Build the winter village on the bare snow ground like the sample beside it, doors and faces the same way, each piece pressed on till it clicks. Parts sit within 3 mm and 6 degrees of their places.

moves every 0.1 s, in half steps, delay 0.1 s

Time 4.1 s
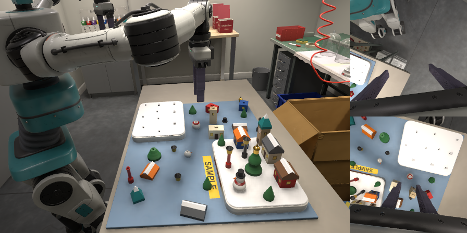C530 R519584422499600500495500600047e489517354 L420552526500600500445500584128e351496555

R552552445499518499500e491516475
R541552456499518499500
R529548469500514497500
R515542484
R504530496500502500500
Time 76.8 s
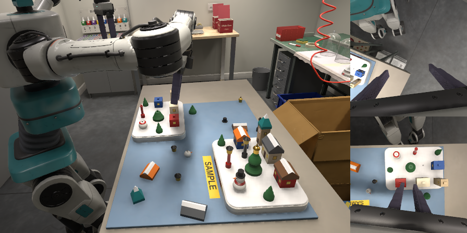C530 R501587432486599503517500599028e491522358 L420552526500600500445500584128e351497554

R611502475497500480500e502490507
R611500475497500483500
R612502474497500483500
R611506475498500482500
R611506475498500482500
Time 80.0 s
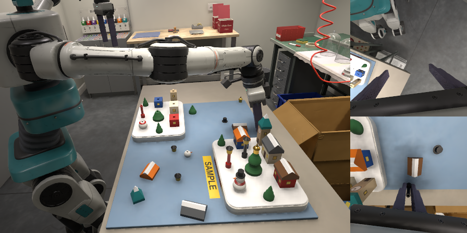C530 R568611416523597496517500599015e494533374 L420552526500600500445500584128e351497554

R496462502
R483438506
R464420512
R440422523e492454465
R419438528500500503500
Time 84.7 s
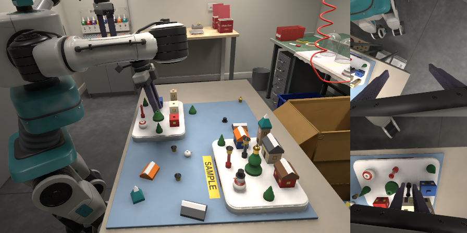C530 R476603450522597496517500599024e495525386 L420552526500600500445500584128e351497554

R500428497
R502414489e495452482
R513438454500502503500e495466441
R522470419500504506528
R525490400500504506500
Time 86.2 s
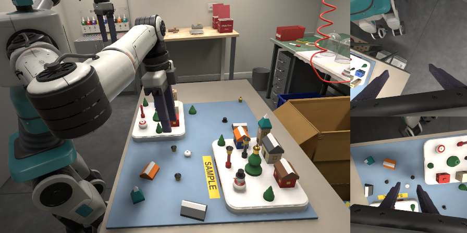C530 R492586388510599498524499597052e464528320 L420552526500600500445500584128e351497554

R524504402500504506500e428526460
R527508402499504504500e435522469
R525512400499504504500e444514478
R524516402499504504500e448514482
R524522404499504504500
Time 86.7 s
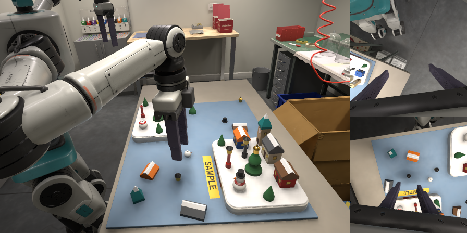C530 R499588358504600499529500596052e441535309 L420552526500600500445500584128e351497554

R523532412502502504500
R520542420502502504500
R515546440500504503500
R510546460e494508500
R505538480499502501500
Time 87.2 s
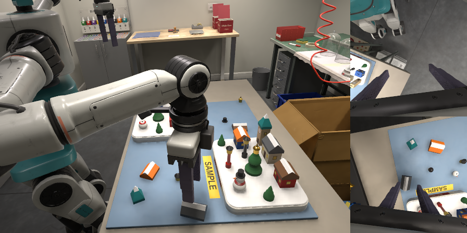C530 R504599339500600500531500595052e435535307 L420552526500600500445500584128e351497554

R503528494
R500514500
R500504500
hold
hold
R500520500
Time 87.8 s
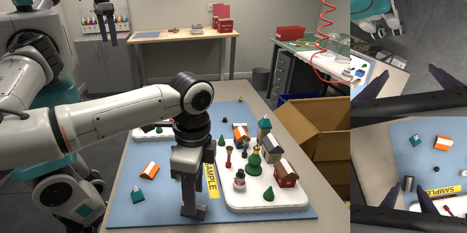C530 R504603338500600500532500595052e435535307 L420552526500600500445500584128e351497554

R500540500
R500542500
R500532500
R500518500
hold
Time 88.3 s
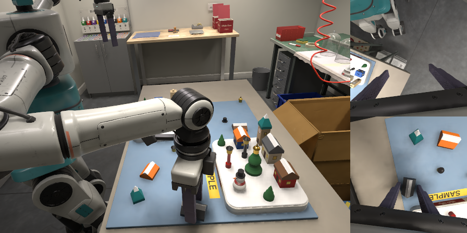C530 R504612338500600500532500595052e436535308 L420552526500600500445500584128e351497554

hold
R500500500500500500460
R500500500500500500460
R500500500500500500460
hold
R500500500500500500461
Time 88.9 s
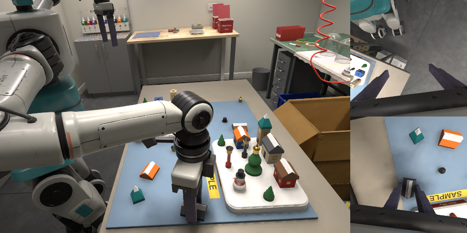C530 R504612338500600500532500595039e436535308 L420552526500600500445500584128e351496554

hold
R500496500
R500476503500506500500
R499454510500512500500e496504499
R497436533500520500500e509506503
R495428558500528500500e524498506
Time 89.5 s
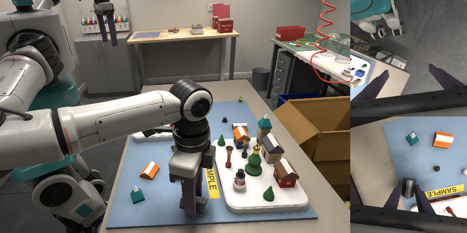C530 R504605339500600500538500593039e435535307 L420552526500600500445500584128e351497554

R493438578500530500500e539494512
R489454591501530501500e549490515
R489468599501532501500e556488519
R489480602501532501500
R490486604501532501500
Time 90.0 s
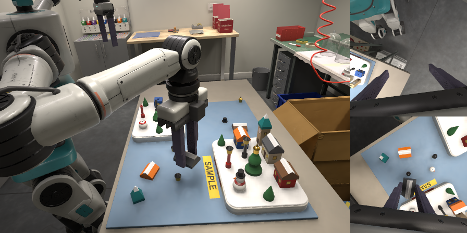C530 R501591366500600499565500576039e450532312 L420552526500600500445500584128e351497554

R489492605501532501500
R489496605501532499500
R489498605501532499500
R489498605503532500500
R489500605503532500500
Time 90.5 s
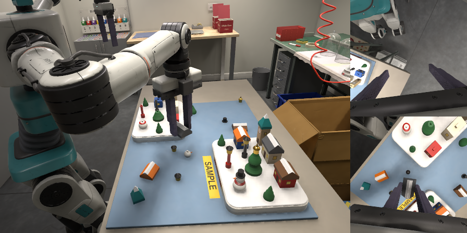C530 R498590395500600499585500553039e470526326 L420552526500600500445500584128e351497554

R490500604501532501500e567474577
R489500605501532501500
R492500605501532499500
R489502605501530499500
R489502605501530499500
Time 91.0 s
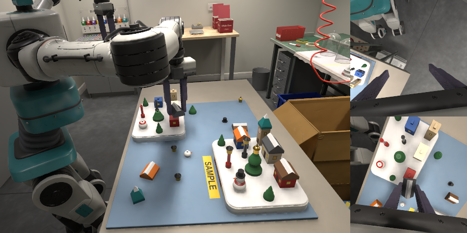C530 R495590424500600499597500526039e487521350 L420552526500600500445500584128e351496554

R490504601501530499500e533484594
R491506588503528500500
R492504572503522500500
R494506550501514499500
R497508527500508500500
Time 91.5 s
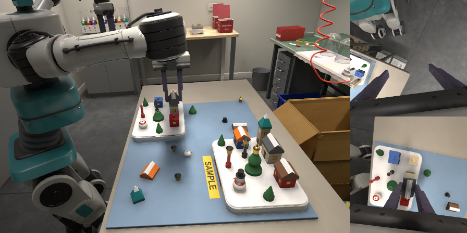C530 R493592446500600499600500503039e493519372 L420552526500600500445500584128e351497554

R499504513501504501500
R502502504
R501500501501502499500
hold
hold
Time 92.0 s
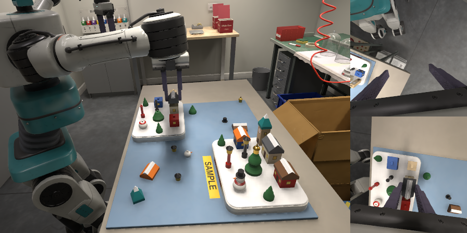C530 R493592448500600500600500500039e494519373 L420552526500600500445500584128e351497554

hold
R500504500
R500510500
R501512499
R501512499
R499512499
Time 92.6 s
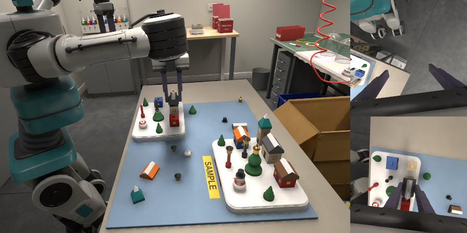C530 R493594448500600500600500501039e494520373 L420552526500600500445500584128e351497554

R499512499
R500514500
R500512500
R500514500
R500518500
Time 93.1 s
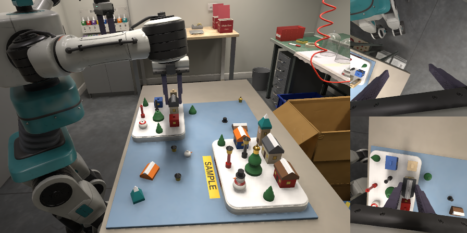C530 R493596448500600500600500501039e494521373 L419552526500600500445500584128e351497554

R500520500
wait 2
R500510500
R500502500500500500510
R500500500500500500509
hold
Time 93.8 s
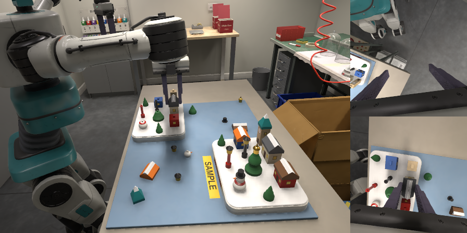C530 R493596448500600500600500501041e494521373 L420552526500600500445500584128e351497554

hold
R500496500500500500504
R500476500
R500454494
R492450468497504500500
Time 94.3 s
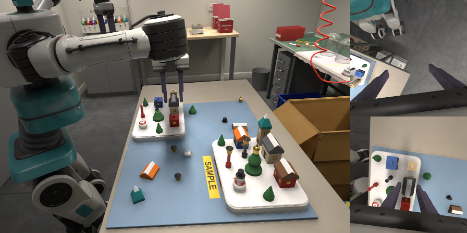C530 R493591447500600500600500501052e494519372 L420552526500600500445500584128e351497554

R484458435497508500500
R479474412497512500500
R477490399496514502500e473500412
R477498396494514503500e466502411
R476498397494512500500
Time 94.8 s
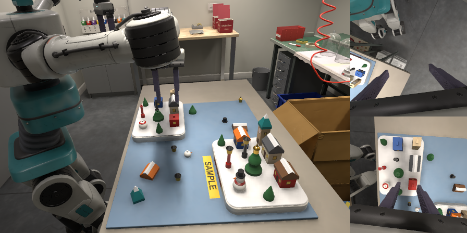C530 R487585424500600497599500490052e487517351 L420552526500600500445500584128e351497554

R474500396494512500500
R475500395494514503500
R475502395494514503500
R474508396493512502500
R476516397493512502500
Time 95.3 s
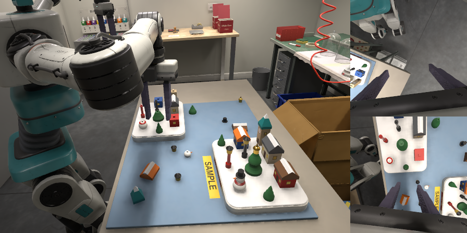C530 R480585395499600494597500478052e470525326 L420552526500600500445500584128e351497554

R477524399493514502500
R477538407494514503500
R481550421496512502500
R487556444496510502500e437520471
R492554465496508502500e466510487
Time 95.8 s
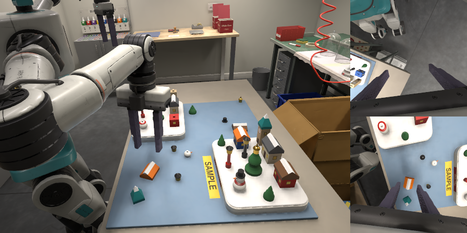C530 R475597373496599490594501466052e447533311 L419552526500600500445500584128e351497554

R498544484497506500500e487504496
R500532494497504500500
R499516499
hold
hold
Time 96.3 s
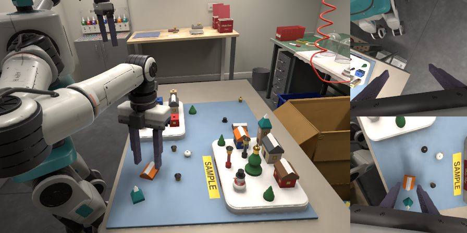C530 R474604370495599488593500463052e445534310 L420552526500600500445500584128e351497554

hold
R501518501
R503536500
R501538499
R500528500
R500516500
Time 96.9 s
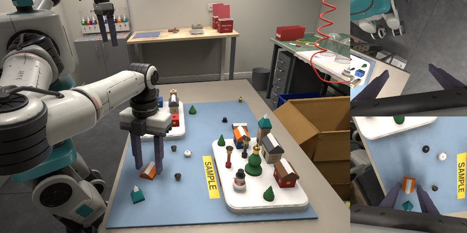C530 R474610370495599488593500463052e446533311 L420552526500600500445500584128e351497554

hold
hold
R500500500501500499460
R500500500500500500460
R500500500500500500460
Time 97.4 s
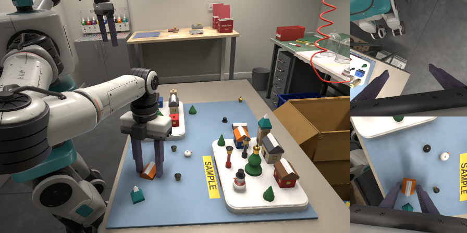C530 R474612370496599489593500463052e446533311 L420552526500600500445500584128e351497554

hold
R500500500500500500460
R500500500500500500490
R499496501500500500490
R500476503500498500490
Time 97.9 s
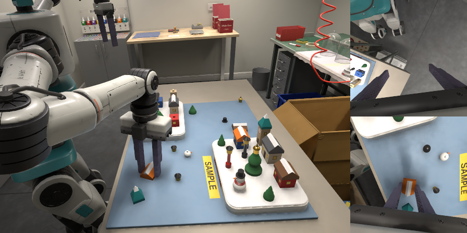C530 R474612370495599489593500463039e446533311 L420552526500600500445500584128e351497554

R502452507500496500500
R501430523500492500500
R501416542500490500500
R501424566499490501500
R501440583499490501500
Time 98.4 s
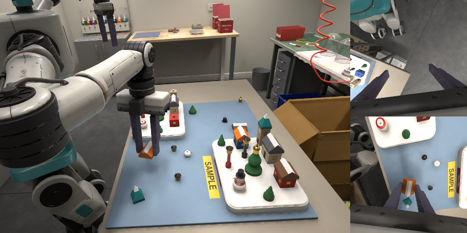C530 R475593380497599489595500470039e456531315 L419552526500600500445500584128e351497554

R503458596499488501500
R502470603500488500500e599454587
R502482606503490500500e585452596
R502490606503490500500
R502496606501488501500
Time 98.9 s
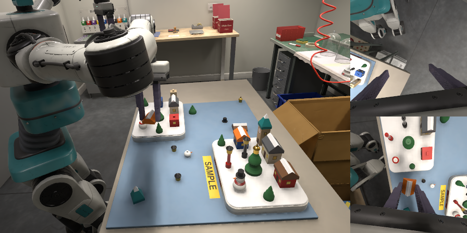C530 R475586404498599487598500479039e478521335 L420552526500600500445500584128e351497554

R502500606501488501500
R503502607503490500500
R503502607501490499500e530480608
R503502607501488499500
R502502606501488499500
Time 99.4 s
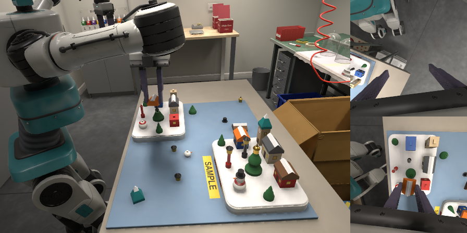C530 R476586434498599487599500490039e492514366 L420552526500600500445500584128e351497554

R502504606503490500500
R503510605503490500500
R504518589503490500500
R503528566503492500500
R503532535
